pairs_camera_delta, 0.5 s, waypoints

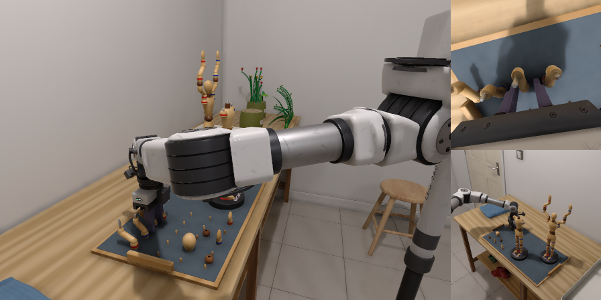R -197 206 776, 0 94 35, 33 -33 89, 32. Base. Camera 486, 1 -94 -34

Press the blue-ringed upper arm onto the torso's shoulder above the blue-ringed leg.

position x=+0 y=-4 z=-1 grip=-32
